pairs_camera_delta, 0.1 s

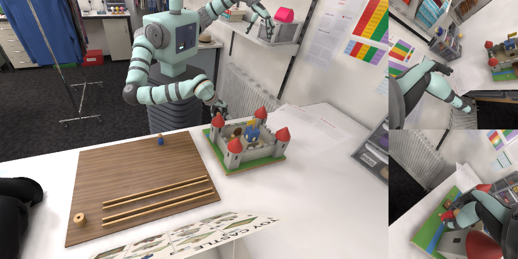R 108 -55 874, -4 76 65, 95 -18 27, 19, tips 13 22 105, 18 53 105, 4 53 106. L 278 -417 831, -3 76 65, -82 -39 42, 81, tips 13 10 103, 18 -89 104, 3 -90 105. Base. Camera 1567, 4 -76 -65

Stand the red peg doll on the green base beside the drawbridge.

R: position x=+49 y=-9 z=+16 rotation rx=-0.1 ry=+0.3 rz=-0.3 grip=-15 thumb thumb_x=+1 thumb_y=+8 thumb_z=-2 index index_x=+0 index_y=-4 index_z=-1 middle middle_x=+0 middle_y=-4 middle_z=-1 | L: position x=+0 y=+0 z=+0 rotation rx=+0.0 ry=+0.0 rz=+0.0 | base forward=+0 left=+0 turn_left=+0.0
